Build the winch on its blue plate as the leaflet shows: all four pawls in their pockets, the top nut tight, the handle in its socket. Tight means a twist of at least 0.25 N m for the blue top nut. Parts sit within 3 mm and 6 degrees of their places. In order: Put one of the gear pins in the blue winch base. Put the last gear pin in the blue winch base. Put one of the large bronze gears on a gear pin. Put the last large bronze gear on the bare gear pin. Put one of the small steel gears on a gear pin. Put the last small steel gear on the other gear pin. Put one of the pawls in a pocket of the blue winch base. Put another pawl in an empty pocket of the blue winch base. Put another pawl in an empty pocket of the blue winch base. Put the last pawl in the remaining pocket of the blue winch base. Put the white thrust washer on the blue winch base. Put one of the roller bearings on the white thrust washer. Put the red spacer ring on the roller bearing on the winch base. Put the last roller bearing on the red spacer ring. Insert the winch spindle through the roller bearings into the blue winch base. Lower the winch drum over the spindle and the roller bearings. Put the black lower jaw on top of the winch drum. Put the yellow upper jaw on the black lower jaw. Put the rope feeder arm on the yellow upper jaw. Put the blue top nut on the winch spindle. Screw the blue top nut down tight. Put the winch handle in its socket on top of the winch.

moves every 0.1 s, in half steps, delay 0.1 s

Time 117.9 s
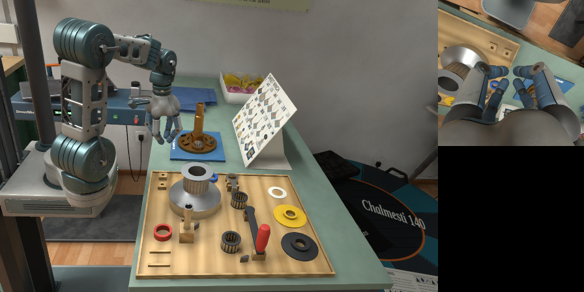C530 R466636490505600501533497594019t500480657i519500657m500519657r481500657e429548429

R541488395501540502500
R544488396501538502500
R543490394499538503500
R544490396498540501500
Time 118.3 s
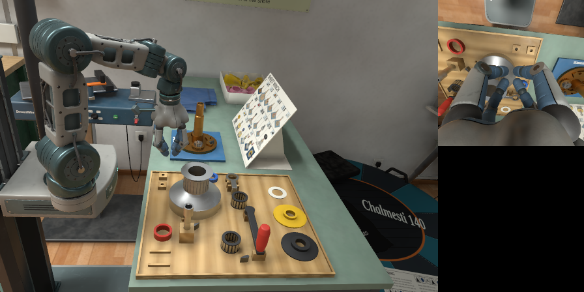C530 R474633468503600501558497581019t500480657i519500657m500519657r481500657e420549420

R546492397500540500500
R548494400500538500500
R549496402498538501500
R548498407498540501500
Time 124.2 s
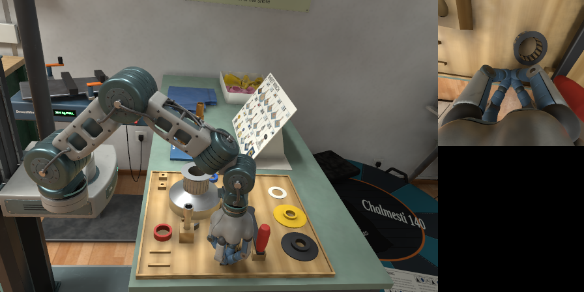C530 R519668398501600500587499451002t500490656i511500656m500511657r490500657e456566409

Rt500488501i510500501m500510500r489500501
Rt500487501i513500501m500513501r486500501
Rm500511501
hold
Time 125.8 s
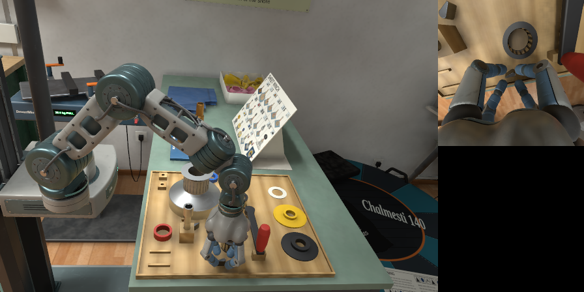C530 R517667398500600500553500415030t500475657i525500657m500524658r475500658e457564409

R498500501500536500500
R498500501500532500500
R500500500500526500500
R500500500500520500500
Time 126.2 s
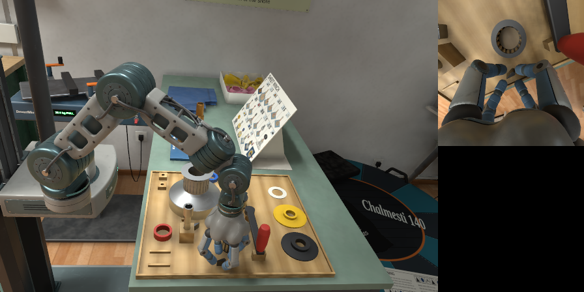C530 R517668398500600500532500405030t500475657i525500657m500524658r475500658e457564409

R500500500500514500500
hold
hold
hold
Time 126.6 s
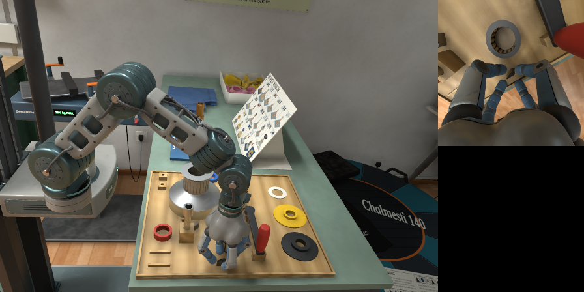C530 R517668398500600500526500403030t500475657i525500657m500524658r475500658e457564409

R498506501500498500500e498508496
R497514499
R497512499500496500500
R500506500500494500500
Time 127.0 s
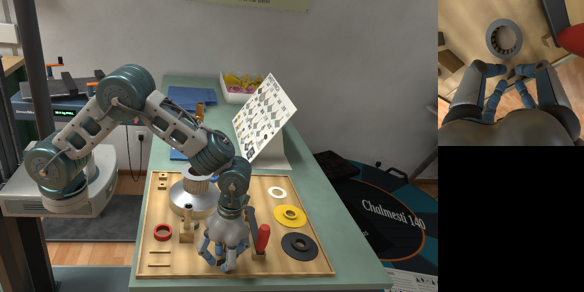C530 R517669398500600500527500404030t500475657i525500657m500524658r475500658e457565409

hold
hold
hold
Rt500505500i495500500m500495500r505500500
hold
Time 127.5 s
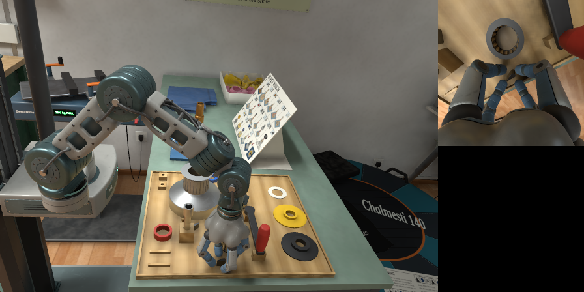C530 R517670398500600500530500404030t500475657i525500657m500524658r475500658e457565409

Rt500505500i495500500m500495500r505500500
Rt500505500i495500500m500495500r506500500
Rt500505500i499500500m500495500r501500500
Rt500505500m500495500
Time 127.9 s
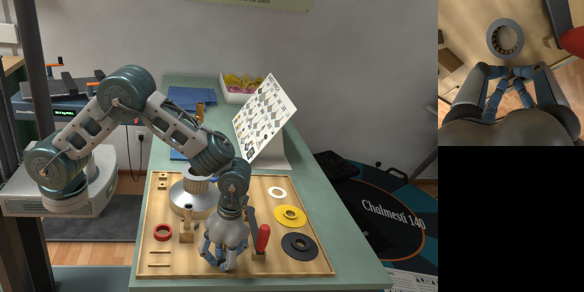C530 R517670398500600500530500404017t500482657i520500658m500518658r480500658e457565409

Rt500505500i500500499m500494500r500500499
Rt500505500m500494500
Rt500505500m500494500
Rt500501500m500494500
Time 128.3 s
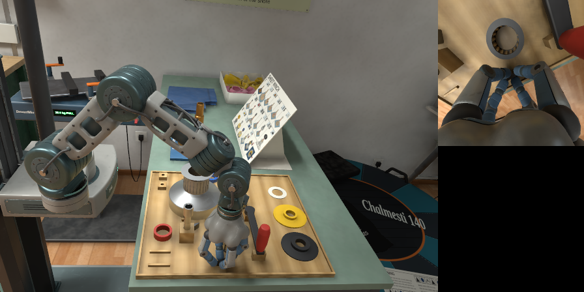C530 R517670398500600500530500404006t500488658i521500658m500512658r479500658e457565409

Rt500503498i495500498m500496497r505500498
Rt500507496i488500495m500489493r512500495
Rt500512493i482500491m500483489r518500491
Rt500512493i482500491m500482489r519500491
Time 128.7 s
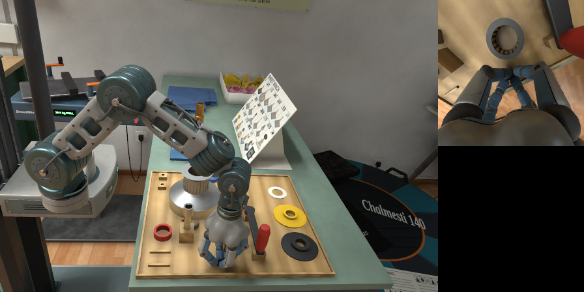C530 R517670398500600500530500404003t500489657i520500657m500511657r481500657e457565409

Rr518500491
hold
hold
R499478503
R497454508500498500500
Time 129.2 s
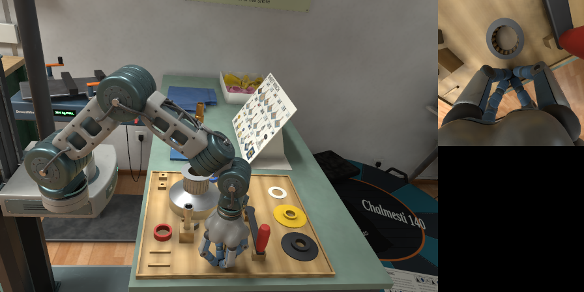C530 R517668398500600500530500404002t500489657i519500657m500510657r481500657e456565409

R493432523500494500500
R489424540500490500500
R485418559500486500500
R480418574501482502500
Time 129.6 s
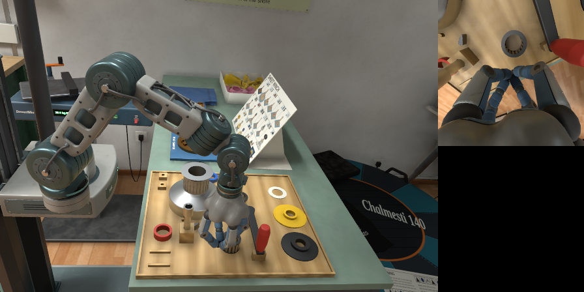C530 R515653405501600499536499407002t500489657i519500657m500510657r481500657e449558413

R476422585501478502500
R474430590501478502500
R468440595501478502500
R465450599503476501500
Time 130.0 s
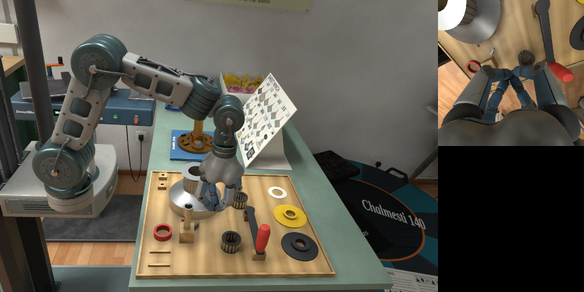C530 R510640421501600500548499412002t500489657i519500657m500510657r481500657e442553418

R461462605503476501500
R457472606503476501500
R454480608503478501500
R451486607504478500500
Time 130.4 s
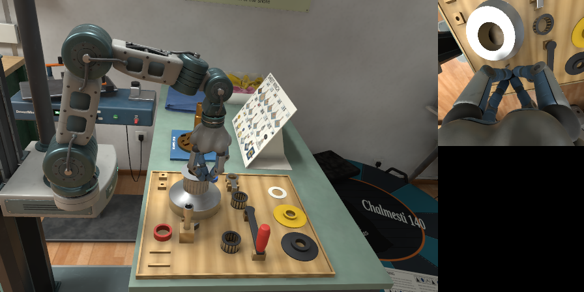C530 R501632445501600501563500423002t500489657i519500657m500510657r481500657e433550423

R450492605504478500500
R450498605504478500500
R451502607504478498500
R454506608504476498500
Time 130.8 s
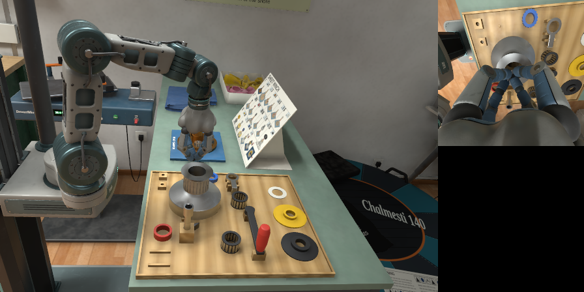C530 R490631467502600503575501433002t500489657i519500657m500510657r481500657e431549426

R456512609504476500500
R463518610504478500500e523508538
R468524610505478498500
R471528609505478498500
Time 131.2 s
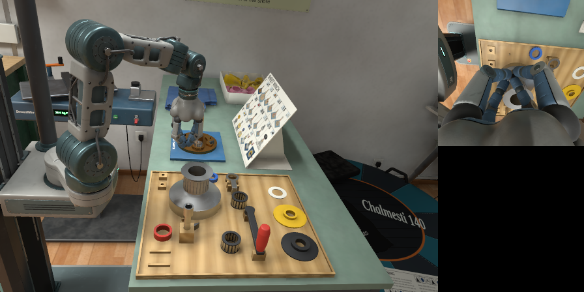C530 R482634490502600506585501447002t500489657i519500657m500510657r481500657e436550434

R479532610505476498500
R483536610505476498500
R485538609505476496500
R489540610505478496500
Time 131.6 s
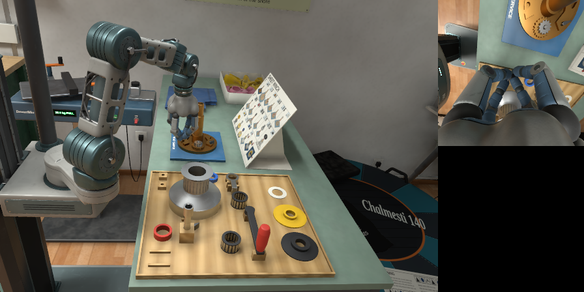C530 R478641510502600508592501460002t500489657i519500657m500510657r481500657e441552444

R495544607505478496500
R498546604505478496500
R500546598505478496500
R502544589505480496500
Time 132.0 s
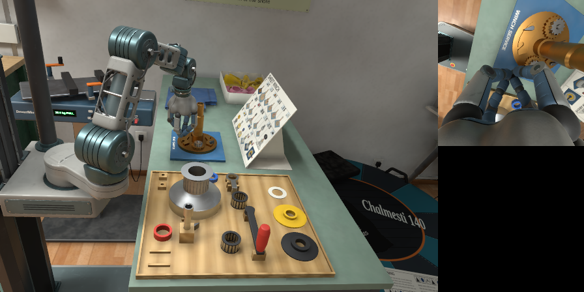C530 R477651535503599511597499477002t500489657i519500657m500510657r481500657e450558466

R504534568504486498500e515534554
R503524547504490498500e510528537
R503512523e505512517
hold
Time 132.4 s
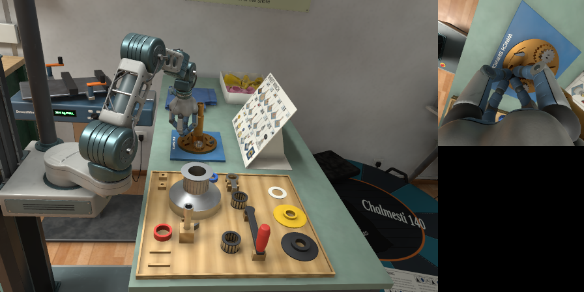C530 R477657546503599513599499485002t500489657i519500657m500510657r481500657e452563475

hold
Ri482499491m501482489r517499491
hold
R502508499
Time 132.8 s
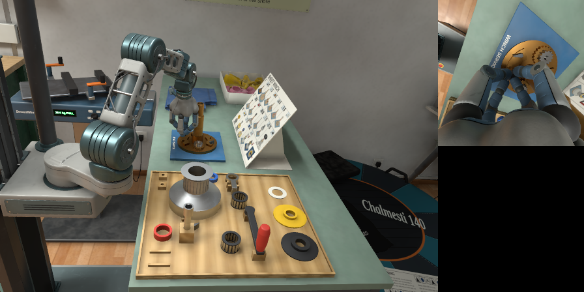C530 R478657546504599513599498485002t500489657i519500657m500510657r481500657e452563475

R501524497
R501532497
R501528497
R501518497
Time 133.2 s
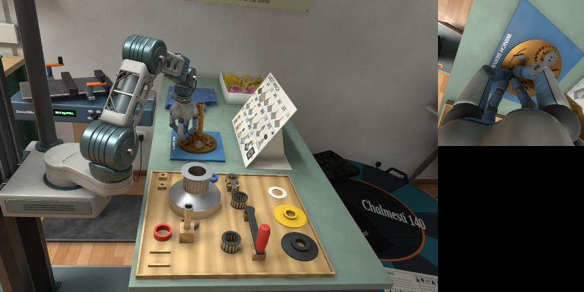C530 R478662546504599513599498485002t500489657i519500657m500510657r481500657e453564477

R500512496t500511494i482499491m501482489r517499491
R500508496i482499491m501482489r517499491
R498506496497500499500i482499491m501482489r517499491
R500508496493500499500i482499490m501482489r517499491
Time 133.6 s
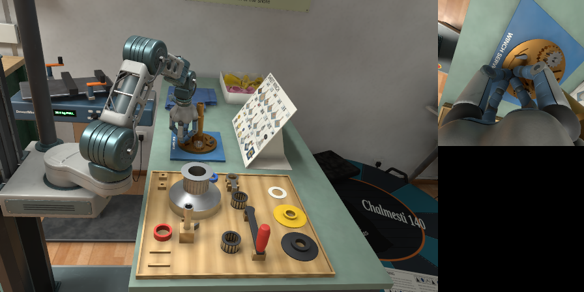C530 R478664545504599513599498485002t500489657i519500657m500510657r482500657e453565477

R500508500489500496500i482499490m501482489r517499491
R501506502489502496500i482499490m501482489r517499491
Ri482499491m501482489r517499491
Ri482499491m501482489r517499491
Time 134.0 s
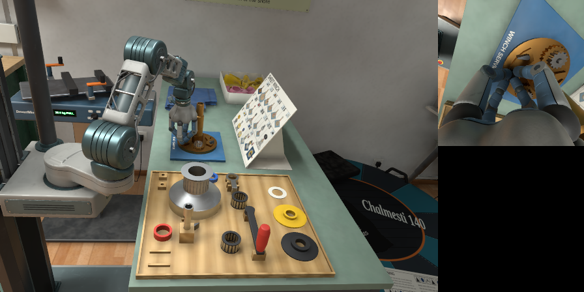C530 R477665545506600507599496485002t500489657i519500657m500510657r481500657e453566480

Ri482499491m502483489r517499491
Ri482499491m502483489r517499491
Rt500508496i486499493m501487492r513499494
Rt500503499i495500498m500495498r504500498
Rt500499500i501500500m500501500r499500500
Rt500497500i503500500m500503500r497500500
Rt500495500i505500500m500505500r495500500
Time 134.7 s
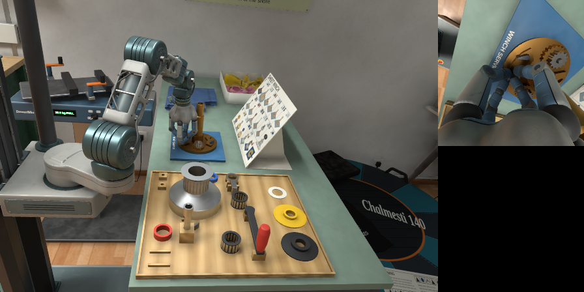C530 R478665545506600507599495484004t500488658i521500657m500511657r480500657e453566480

Rt500487500i510500500m500515500r490500500
Ri508500500m500517500r493500500
Rt500493500i502500500m500516500r499500500
Ri496500500m500507500r503500500
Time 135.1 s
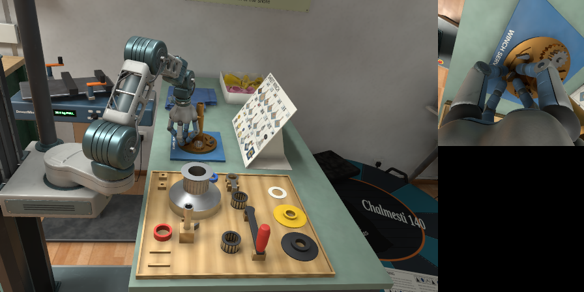C530 R478665545506600507599495484025t500477657i528500657m500522657r473500657e453566480

Rm500499500
hold
Rm500496500
hold
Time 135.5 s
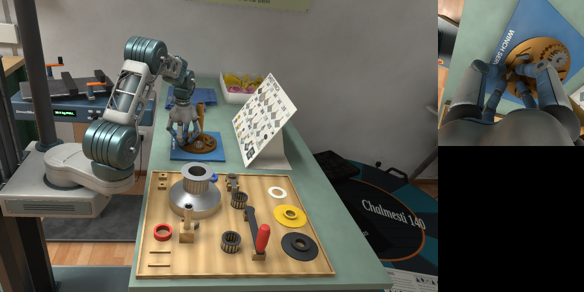C530 R478665545506600507599495484032t500475657i525500657m500527657r475500657e453566480

hold
R499474498
R497448497t500504500i496500500m500496500r504500500
R496422495t500502499i497500499m500498499r504500499
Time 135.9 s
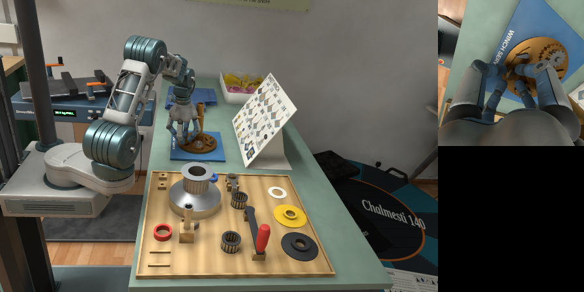C530 R477660544506600507599495484029t500476657i524500657m500524657r476500657e452564478

R497410493t500506497i491500496m500492496r510500496
R499398494499504503500t500501499i498500499m500499499r502500499
R501392493499508503500t500505499i493500497m500493498r507500497
R504396494499510503500t500508497i489500495m500489496r511500495
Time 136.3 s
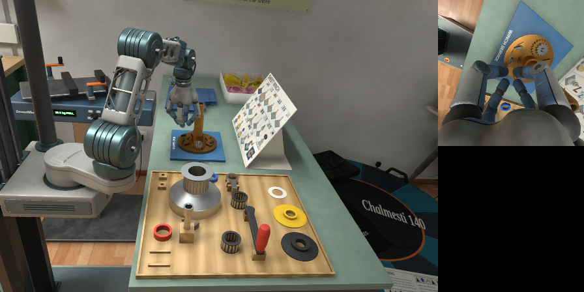C530 R477642543505600507598496483020t500480656i519500655m500520655r482500655e450559474

R506404489497514503500t500510496i486500493m500486494r514500493
R513422470497518503500t500497501i504500502m500504502r496500502
R518438446497522503500t500493504i510500505m500509505r490500505
R520456417497526503500t500493504
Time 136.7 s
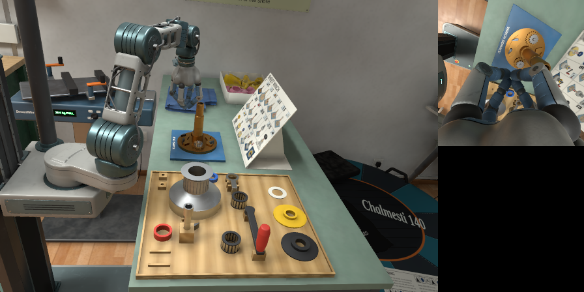C530 R479623537504600506595498470015t500483655i515500654m500516655r485500654e450554466

R520470397498528505500r494500503
R519482389500528504500
R521488388499528503500i501500501
R519492389497526503500
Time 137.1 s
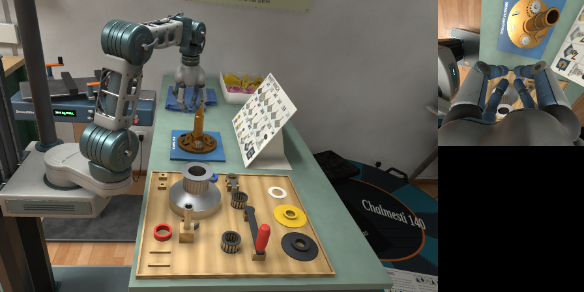C530 R483618518502600505589500454022t500480657i520500657m500521657r480500657e447551454

R519496389497526503500
R520498386499524503500
R519500385499524503500
R517502385497524503500
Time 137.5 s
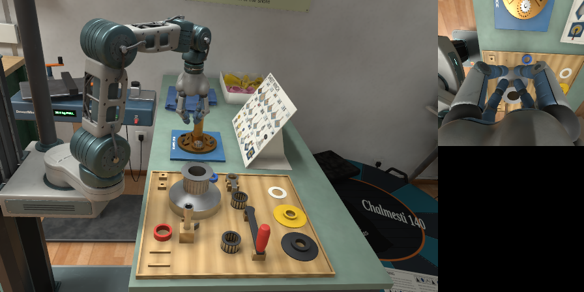C530 R487618491501600504578502437022t500480657i521500657m500521657r480500657e438549435

R518504387497524503500
R519508389499524503500
R518512387499526503500
R517520390497526503500
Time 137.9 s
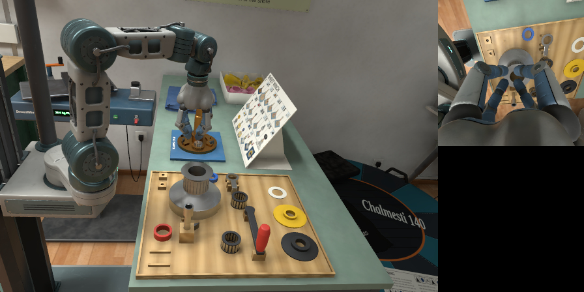C530 R491619468500600504565503424022t500480657i521500657m500521657r480500657e431548426

R518526392497528503500
R519538395496528502500
R518548398498528501500e495506478
R518560407498530501500
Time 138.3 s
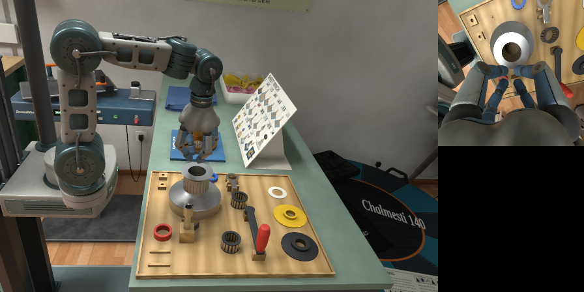C530 R494626448498600503551503414022t500480657i521500657m500521657r480500657e428549423

R516572417498530501500
R517586434498528501500
R512598449498528501500
R508598464498524501500
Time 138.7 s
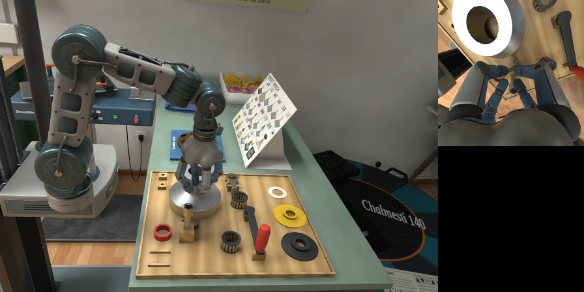C530 R497644431497600503529503404022t500480657i521500657m500521657r480500657e434551419

R506592480498520501500
R506572493499514498500
R503550501499508498500
R501526502499504498500
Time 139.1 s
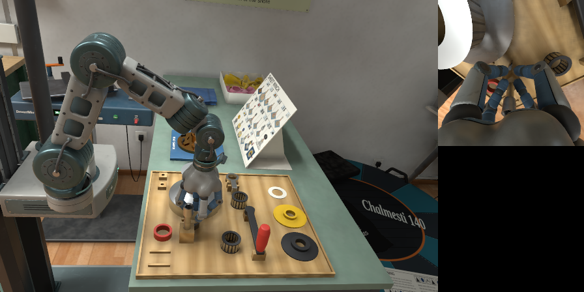C530 R498659428497600502519503402022t500480657i521500657m500521657r480500657e440553419

R501510502
hold
hold
hold
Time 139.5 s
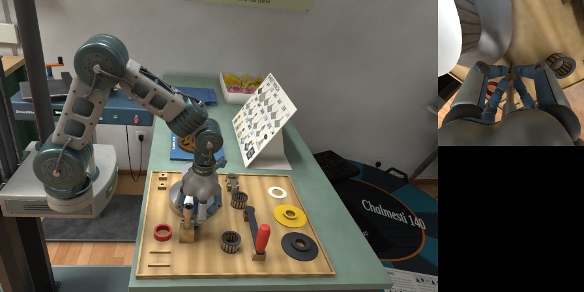C530 R498661428497600502518503402022t500480657i521500657m500521657r480500657e442554420

R498510501501496502500
R496518502503494501500
R499526503503494501500
R498526501
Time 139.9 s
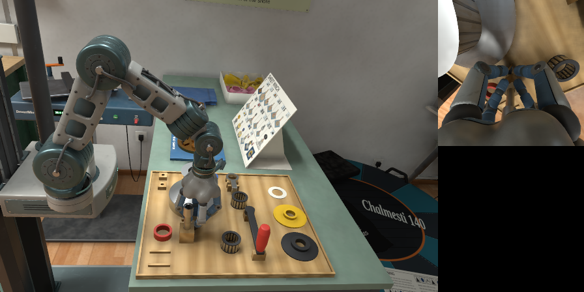C530 R498664428497600503521504402022t500480657i521500657m500521657r480500657e444555420

R500524500
R500516500e505510498
R500510500
hold
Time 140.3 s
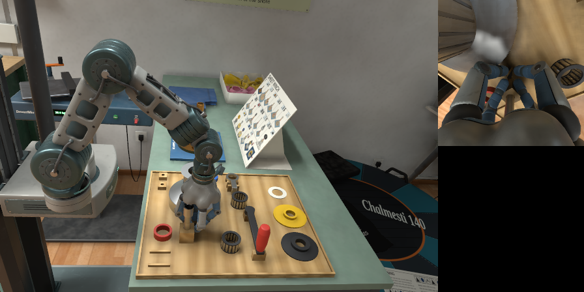C530 R498668428496600503522504402022t500480657i521500657m500521657r480500657e446556420

hold
Rt500504500i495500500m500495500r504500500
Rt500503499i496500498m500496498r504500498
Rt500503499i495500498m500495498r505500498
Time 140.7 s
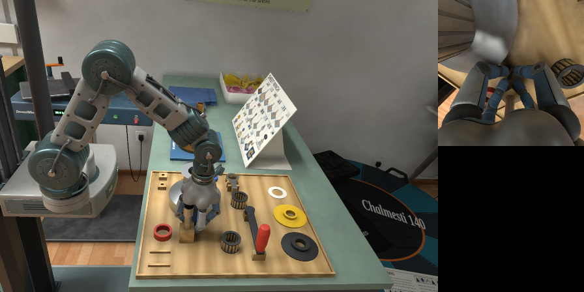C530 R498668428496600503522504402017t500482657i518500657m500518657r482500657e446556420

Rt500503499i496500498m500496498r505500498
Ri497500499m500497499
hold
Rr501500500
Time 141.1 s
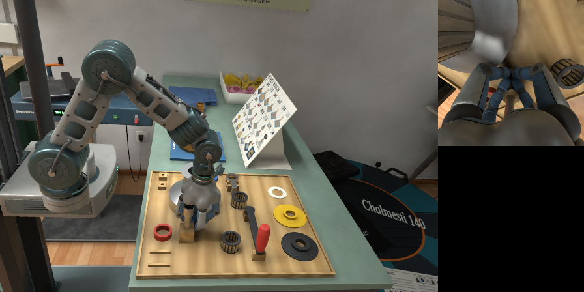C530 R498668428496600503522504402011t500485656i515500655m500515655r486500655e446556420

Ri499500500m500499500
hold
hold
Rm500499500
Rt500501500r501500500
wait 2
R502500504498508501500i499500500m500499500r501500500
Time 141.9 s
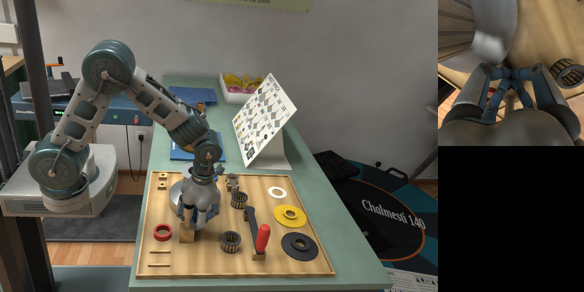C530 R498668428496600503522504402008t500486656i514500655m500513656r487500656e446556420

R504498505498518501500
R508498508496528500500
R508500508496536500500t500501500i499500500
R508500509496540500500r501500500
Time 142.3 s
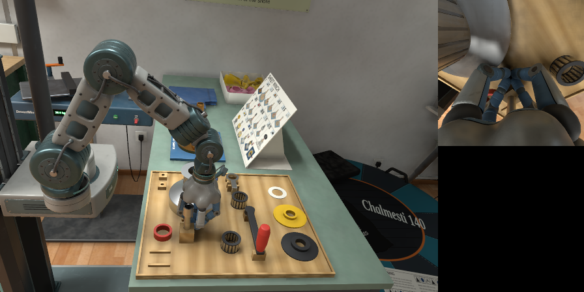C530 R499668429497600502510502401008t500486656i513500655m500513656r487500656e446556420

R510500507496540500500m500499500
R511500506496538500500i499500500
R510500507497538499500
R510500509497538499500r501500500
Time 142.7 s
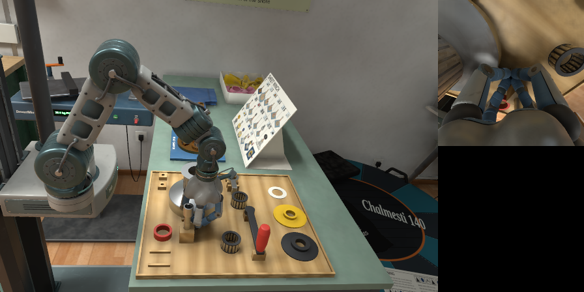C530 R501668431497600500479499402007t500487656i513500656m500513656r487500656e449556422

R511500506497540499500
R511500504498540501500m500498499r502500499
R510500502498538501500
R510502502500538500500
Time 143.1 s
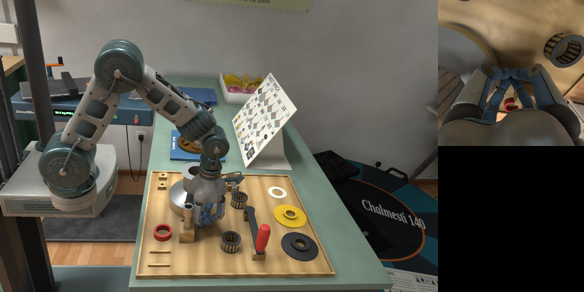C530 R503668432497600499455498411007t500487656i513500656m500513656r487500656e450557423

R510502502500540500500t500501500i499500500
R512500501500540500500t500502501i499500502m500503502r501500502
R512500501499538498500t500501500i499500500m500499500r501500500e504506500
R511500500499538498500i499500499e501506497
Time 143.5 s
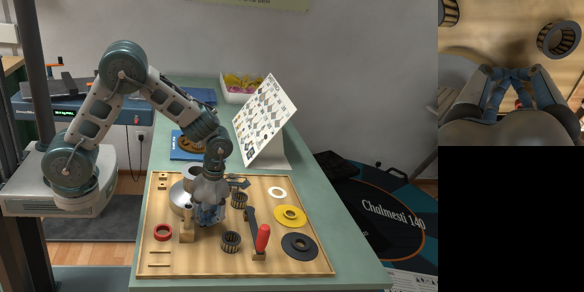C530 R505668432496600500429497429007t500487657i513500657m500514657r488500657e452557424

R507502497499538498500t500503498i497500498m500495498r504500498
R510500498501536497500t500503499
R510500498501534497500
R510500498499528498500
